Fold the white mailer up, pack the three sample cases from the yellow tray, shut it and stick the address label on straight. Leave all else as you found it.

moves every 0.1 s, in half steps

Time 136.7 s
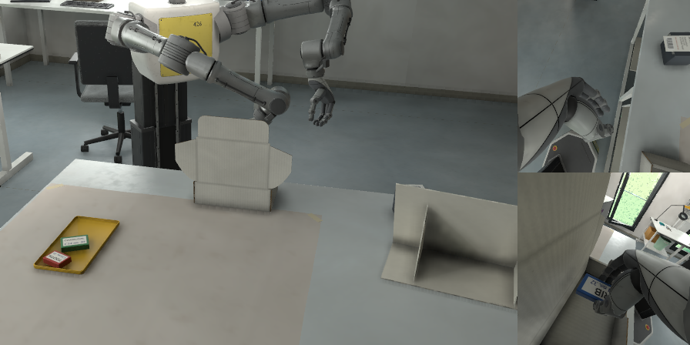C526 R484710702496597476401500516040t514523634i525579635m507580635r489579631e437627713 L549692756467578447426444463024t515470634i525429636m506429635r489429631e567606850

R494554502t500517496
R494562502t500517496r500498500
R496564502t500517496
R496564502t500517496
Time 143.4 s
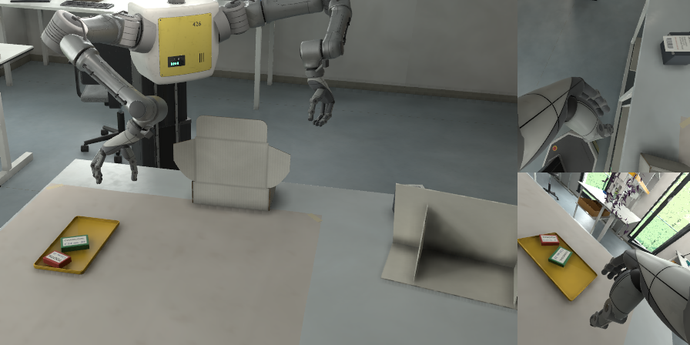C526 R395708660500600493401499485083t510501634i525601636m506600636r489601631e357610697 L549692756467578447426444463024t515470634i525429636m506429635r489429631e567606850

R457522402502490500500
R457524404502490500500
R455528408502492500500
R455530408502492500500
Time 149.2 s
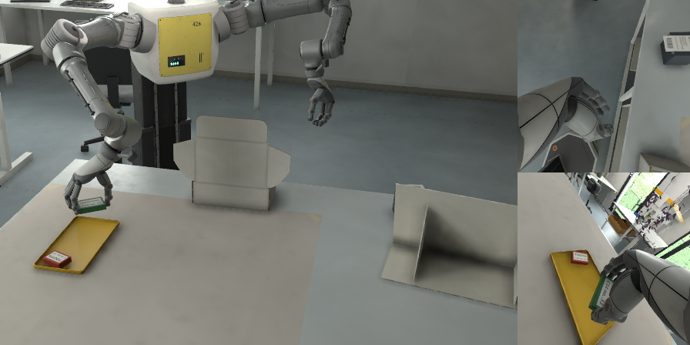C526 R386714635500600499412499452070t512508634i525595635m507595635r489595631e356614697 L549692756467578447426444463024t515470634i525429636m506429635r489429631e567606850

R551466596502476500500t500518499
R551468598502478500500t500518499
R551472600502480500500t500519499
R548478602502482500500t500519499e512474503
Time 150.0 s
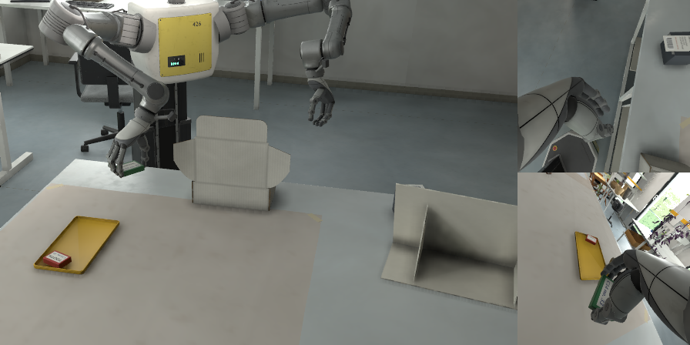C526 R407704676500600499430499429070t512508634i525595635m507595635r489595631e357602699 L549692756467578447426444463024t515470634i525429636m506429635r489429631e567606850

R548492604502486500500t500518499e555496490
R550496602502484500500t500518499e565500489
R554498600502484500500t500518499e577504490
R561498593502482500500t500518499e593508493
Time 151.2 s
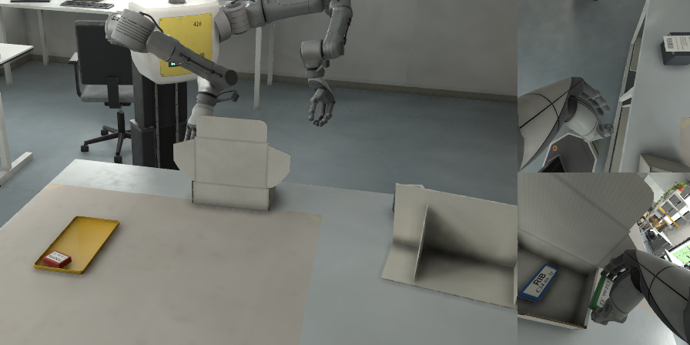C526 R457707713499600500470499405070t512508634i525594635m507595635r489595631e407607700 L549692756467578447426444463024t515470634i525429636m506429635r489429631e567606850

R596516451500474498500t499519499
R571510457500480498500t499519499m500494500
R532504474t499519499
R505500490t499518499
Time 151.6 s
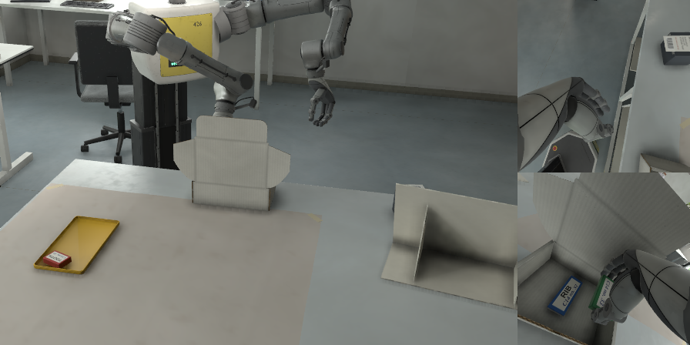C526 R473709706498600500483500401070t512508634i525595635m507595635r489595631e414609702 L550692756467578447426444463024t515470634i525429636m506429635r489429631e567606850

Rt499518499
Rt499518499
Rt499519499
Rt499519499
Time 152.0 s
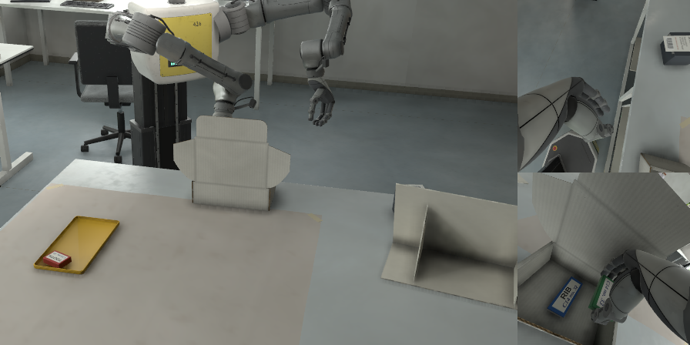C526 R473709705499600500483500401070t512508634i525594635m507595635r489595631e413609702 L549692756467578447426444463024t515470634i525429636m506429635r489429631e567606850

R494500498t499519499
Rt499518499
Rt499518498
Rt499518498
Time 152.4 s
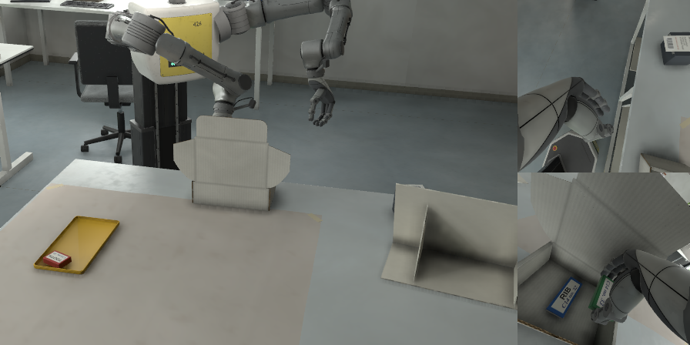C526 R472710705499600500483500401070t512508634i525594635m507595635r489595631e413609702 L549692756467578447426444463024t515470634i525429636m506429635r489429631e567606850

Rt499519499
R496502502t499518499
R492522503500496500500t499518499
R486544503500494500500t499519499
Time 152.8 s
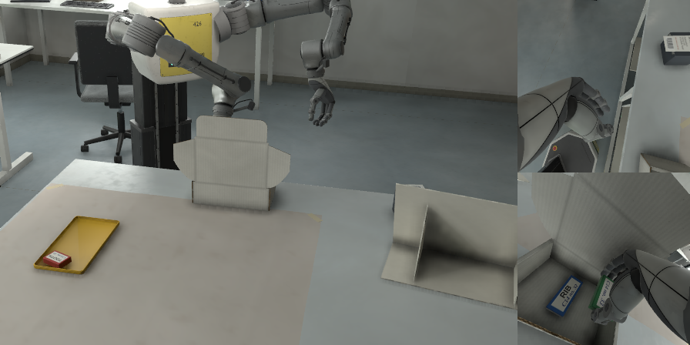C526 R472713705499600500485500401070t512508634i525594635m507595635r489595631e413610702 L549692756467578447426444463024t515470634i525429636m506429635r489429631e567606850

R486558501t499519499
R490562501500498498500t499519499
R494564502t499518499
R496564502t499518498
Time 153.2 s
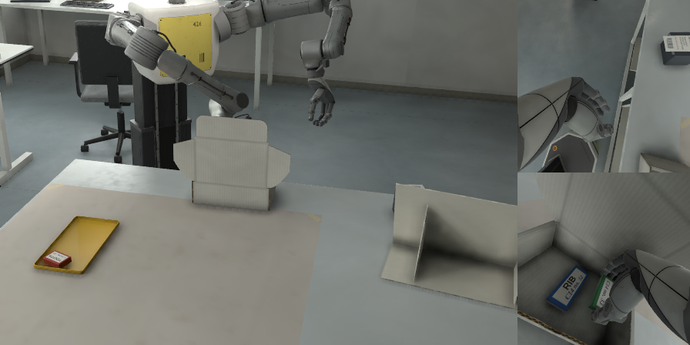C526 R470727705499600500486500401070t512508634i525594635m507595635r489595631e415619701 L549692756467578447426444463024t515470634i525429636m506429635r489429631e567606850

R496558502t499518498
R498550502t499518499
R498538500t499518499
R496526502t499518499
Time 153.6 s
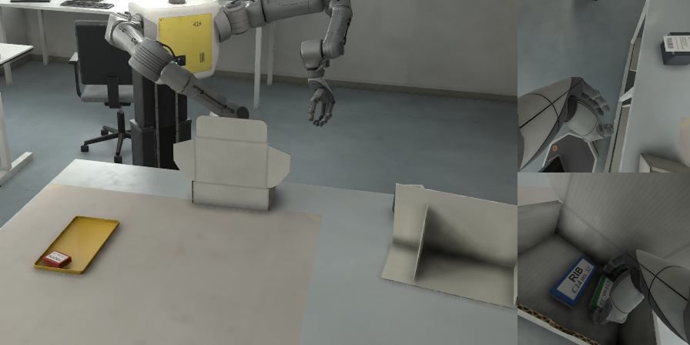C526 R470737705500600500486500401070t512508634i525594636m507595636r489595631e417628702 L549692756467578447426444463024t515470634i525429636m506429635r489429631e567606850

R496512500t499519499
Rt499519499
Rt499519499m499495500
Rt499519499
Rt499514499i500493500m500496500
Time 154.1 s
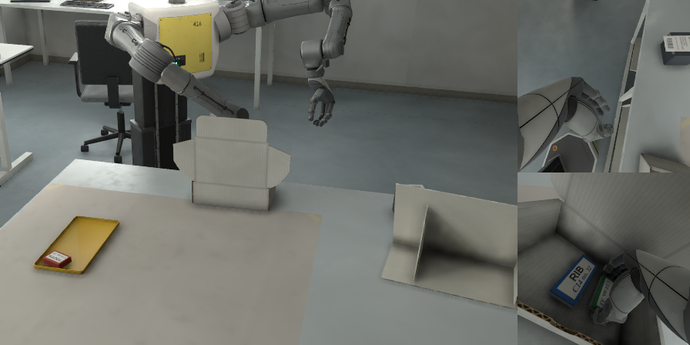C526 R470737705500600499486499401070t512508634i525594635m506595635r489595631e418629702 L549692756467578447426444463024t515470634i525429636m506429635r489429631e567606850

Rt500505500i500498500m500499500r500499500
R496502502t500499500i500501500m501500500r500501500
Rm500501500
Ri500501500m500501500r500501500
Rt500499500i500501500m500502500r500502500
Rt500498500i500503500m500504500r500504500
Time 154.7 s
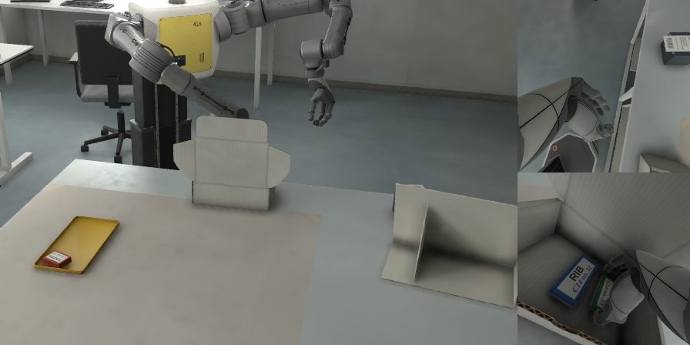C526 R470737705500600499486499401074t511506634i525596635m507596635r489597631e418629702 L549692756467578447426444463024t515470634i525429636m506429635r489429631e567606850

Rt499495500i500506500m500506501r500505500
Rt499494500i500506500m500507501
Rt499496500i499505500m500506501
Rt500499500i499500500m500506501
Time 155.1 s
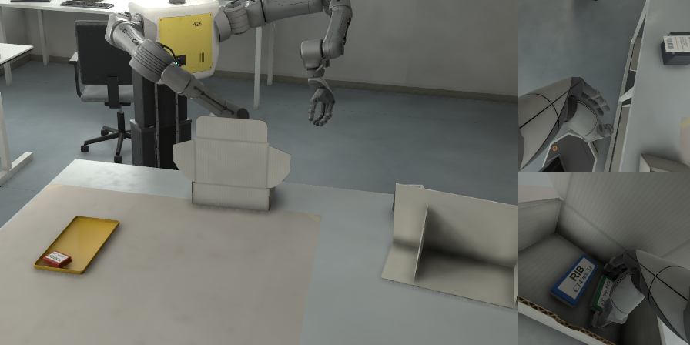C526 R470737705500600499486499401085t510500634i525603636m507599635r489601631e418629702 L549692756467578447426444463024t515470634i525429636m506429635r489429631e567606850

Rt500501500i500498500m500506500
Rt500502500
Rm499505500
hold
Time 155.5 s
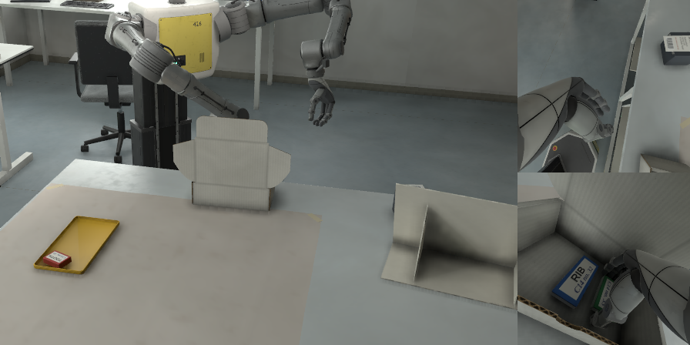C526 R470737705500600499486499401084t511502634i525601635m506602635r489601631e418629702 L549692756467578447426444463024t515470634i525429636m506429635r489429631e567606850

hold
R496472500t500502500i500498500m500499501r500497500
R496438500t501506500i500494500m500493501r500494500
R498408500t501509500i500491500m501488500r500490500
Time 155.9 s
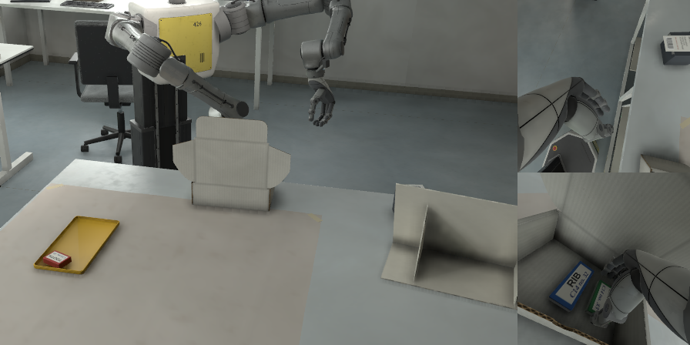C526 R470729705500600500486500401077t511505634i525597635m506599636r489597631e416624701 L549692756467578447426444463024t515470634i525429636m506429635r489429631e567606850

R494396506t502511500i500490500m500489500r500489500
R479400512t501504500i500495500m500490500r500495500
R456418519500502500500t501504500i500495500m500495500r500495500
R428446527t500499500i500499500m500499500
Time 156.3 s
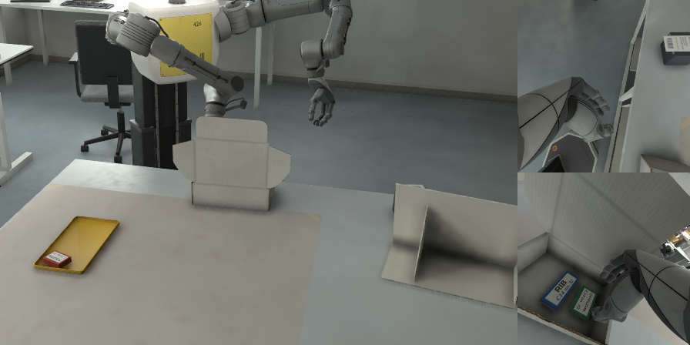C526 R465710708501600499485499401059t512513634i525588636m506588636r489588631e409610700 L549692756467578447426444463024t515470634i525429636m506429635r489429631e567606850

R403472533500504498500t500509500i499495500m500499500
R389484530500506498500t500501500i500499500m500498500
R386488519500506498500t500501500m500499500e429480489
R388492501498506498500t500499500i500499500m500498500
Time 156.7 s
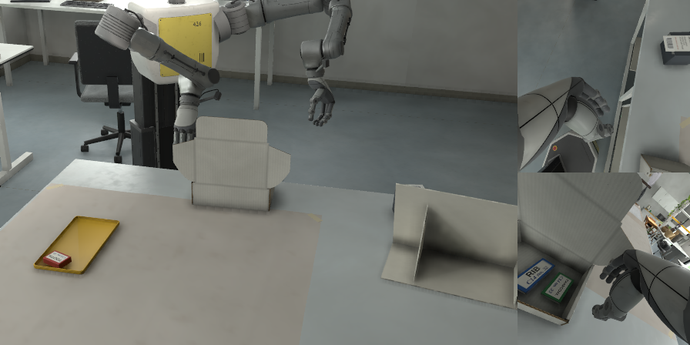C526 R442707713503600499482499402056t513515634i525587636m506587636r489586631e395604698 L549692756467578447426444463024t515470634i525429636m506429635r489429631e567606850

R389494483498508496500i500499500
R393498462498510496500
R402502444498510496500
R415504427498508496500e385488513
